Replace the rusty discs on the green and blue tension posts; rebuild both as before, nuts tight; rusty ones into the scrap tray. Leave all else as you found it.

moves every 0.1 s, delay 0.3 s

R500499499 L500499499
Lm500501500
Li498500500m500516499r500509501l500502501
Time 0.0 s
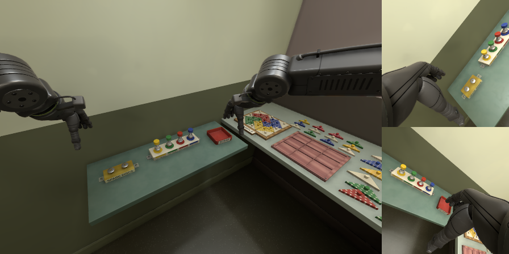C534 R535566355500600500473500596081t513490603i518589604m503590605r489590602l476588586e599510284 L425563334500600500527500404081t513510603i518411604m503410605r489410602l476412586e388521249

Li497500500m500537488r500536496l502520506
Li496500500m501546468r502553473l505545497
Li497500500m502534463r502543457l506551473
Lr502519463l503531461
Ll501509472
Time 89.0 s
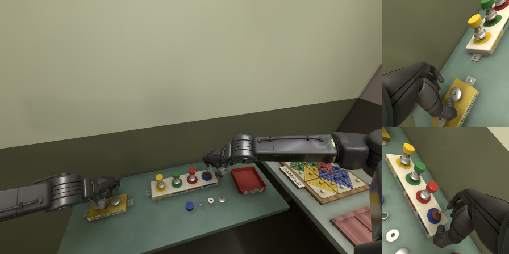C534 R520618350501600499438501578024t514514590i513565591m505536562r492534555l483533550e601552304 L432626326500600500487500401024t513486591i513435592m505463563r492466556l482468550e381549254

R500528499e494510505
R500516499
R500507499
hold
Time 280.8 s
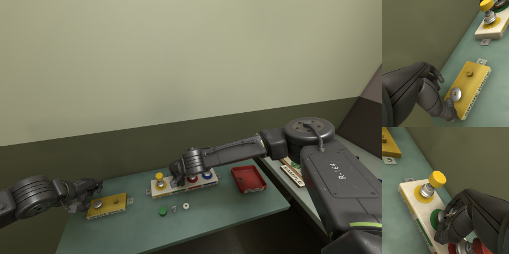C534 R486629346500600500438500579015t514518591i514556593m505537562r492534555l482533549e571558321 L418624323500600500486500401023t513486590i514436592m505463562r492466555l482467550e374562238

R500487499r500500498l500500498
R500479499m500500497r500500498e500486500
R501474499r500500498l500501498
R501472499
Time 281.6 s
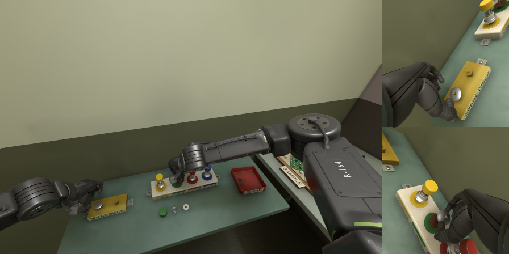C534 R486623346500600500438500579013t515520591i515555591m505537556r492533550l482534545e573555321 L418625322500600500486500401023t513486590i514436592m505463562r492466555l482467550e374562238

R530504472e529502488
R536518468m500500502e533510486
R537528466e533517485
R534535468e527521487
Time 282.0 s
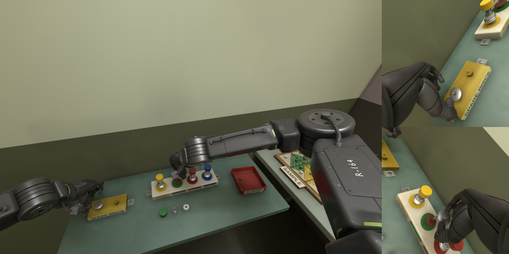C534 R489616343500600500438500579014t514520591i514556591m505537555r492534549l482535544e577551319 L418626322500600500486500401023t513486590i514436592m505463562r492466555l482467550e375562238

R529540472e523523488
R523540478e515522491
R516538484r500500501
R509531490
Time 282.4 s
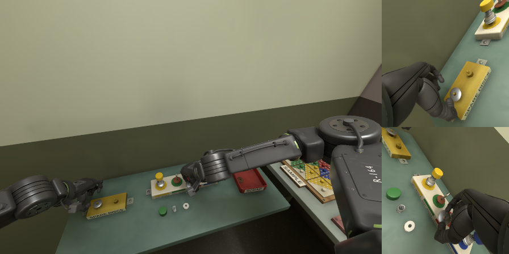C534 R500622333500600501438499579014t514520591i514556591m505537557r492535550l482534545e587554315 L418623323500600500486500401023t513486590i514436592m505463562r492466555l482467550e374562238

R505524495
R502516498
hold
hold
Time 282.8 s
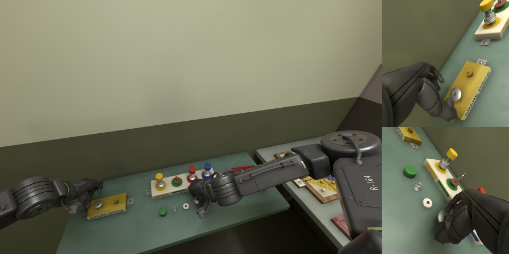C534 R506635328500600500438500579014t514520591i514556591m505537557r492535551l482534545e591562312 L418624323500600500486500401023t513486590i514436592m505463562r492466555l482467550e374562238

hold
hold
hold
hold
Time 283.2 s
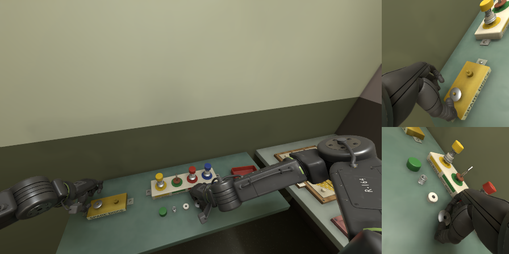C534 R507639327500600500438500579014t514520591i514556591m505537557r492535551l482534545e591564312 L418624323500600500486500401023t513486590i514436592m505463562r492466555l482467550e374562238

hold
hold
R500499499
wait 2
Rt500501500i500499500
Rt499500500i500499500
Rt500499500i500501500
Rt500498500i500502500
Rt500497500i500503500
Rt500497500i500503500
Rt499496500i499506500m500500502r500500502l500500501
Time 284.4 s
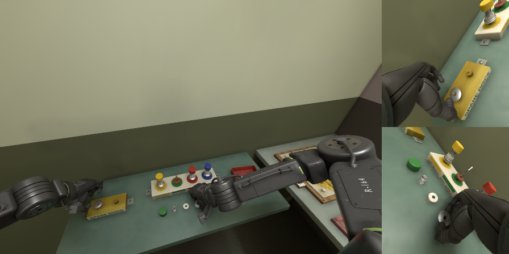C534 R507639327500600500438500579014t514519591i514556592m505537557r492535551l482534545e591564312 L418624323500600500486500401023t513486590i514436592m505463562r492466555l482467550e374562238

Rt500498500m500500504r500499503
Rm500500504l500500501
Rm500500503r500499502l500500501
R500495500l500500501
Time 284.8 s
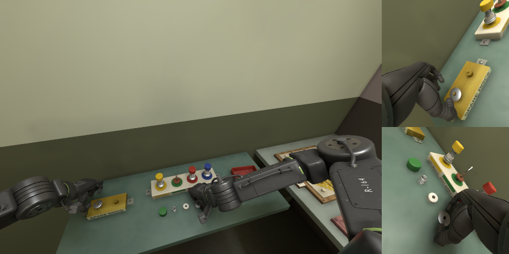C534 R507639327500600500438500579020t513516591i514560592m505537558r492535551l482534546e591564312 L418624323500600500486500401023t513486590i514436592m505463562r492466555l482467550e374562238

R500486500r500500501l501499503
R498474502
R494463505r500500501
R486456512e492473506 Le500499501
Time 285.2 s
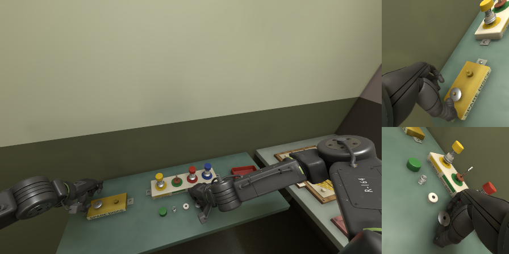C534 R507639327500600500438500579023t514515591i513564592m505537562r492534554l482534547e591564312 L418624323500600500486500401023t513486590i514436592m505463562r492466555l482467550e374562238

R477455520e482470511
R468458528
R462465534
R460476536
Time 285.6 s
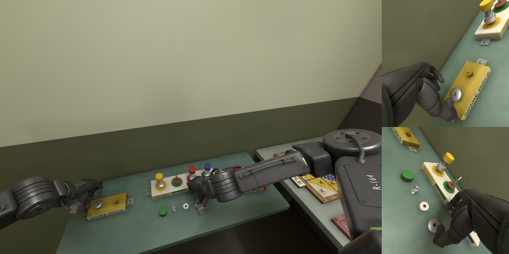C534 R505628329500600500438500579023t514515591i513564592m505537562r492534555l482533550e591558312 L418624323500600500486500401023t513486590i514436592m505463562r492466555l482467550e374562238

R463491533
R471509525
R483528515e477515509
R493537506e484521506
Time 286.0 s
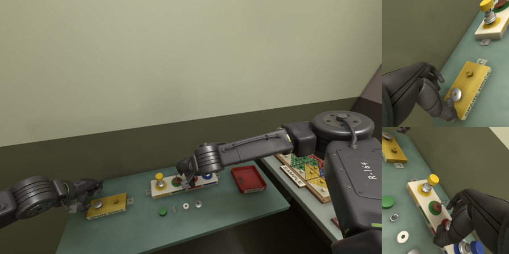C534 R493616339501600500438501579023t514515591i513564592m505537562r492534556l482533550e581550317 L418624323500600500486500401023t513486590i514436592m505463562r492466555l482467550e374561238

R499538501e490522503
R501529499e494516502
R502517499e497510501
Rm500500501e499505500
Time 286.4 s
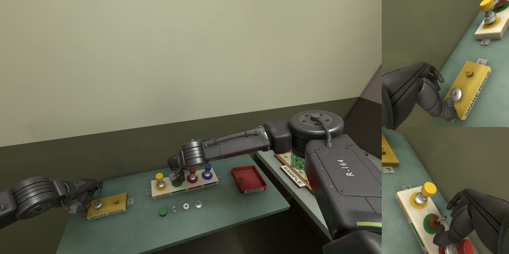C534 R486622346500600500438501579023t514515591i513564592m505537562r492534556l482533550e572554321 L418624323500600500486500401023t513486590i514436592m505463562r492466555l482467550e374561238

hold
hold
hold
hold
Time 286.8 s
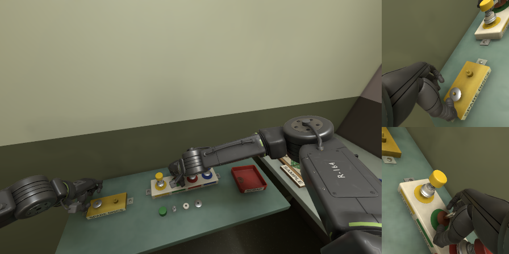C534 R486629346500600500438500579023t514515591i513564592m505537562r492534556l482533550e571557321 L418623322500600500486500401023t513486590i514436592m505463562r492466555l482467550e374561238

hold
L501504499
R501500499 L501509499
L501514499
Rm500499500 L501517499
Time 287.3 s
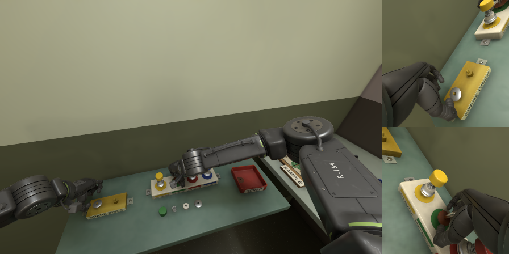C534 R486629346500600500438500579023t514515591i513564592m505537563r492534556l482533550e571557321 L418624323500600500486500401023t513486590i514436592m505463562r492466555l482467550e374561238

L501516499
L501514498
L501509499
hold
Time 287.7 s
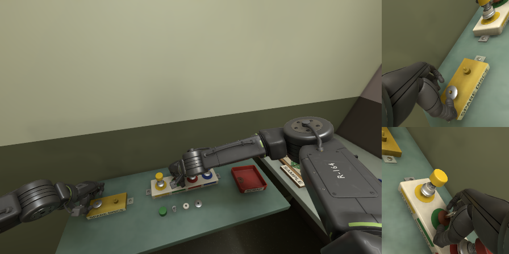C534 R486630346500600500438500579023t514515591i513564592m505536563r492534556l482533550e571557321 L418628323500600500486500401023t513486590i514436592m505463562r492466555l482467550e375563239

hold
Rt500503500i500497500m500501500 L500500499t500498500i500503499
Rt500505500i500495500 Lt501496500i501505499
Ri501495500 Lt501496500i501505500
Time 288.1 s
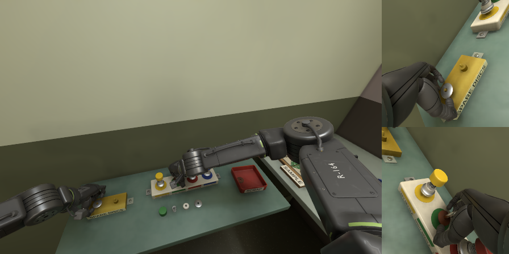C534 R486630346500600500438500579023t514515591i513564592m505536563r492534556l482533550e571557321 L418631322500600500486500401023t513486590i514436592m505463562r492466555l482467550e375564239

Rt501503500i501495500 Lt501497500i501505500
Rt500500499i501495500 Li500505500
Rt500497500i501495500 Lt500497500i500505500
Rt500500499i500498499m500500499 Lt499500500i500501500
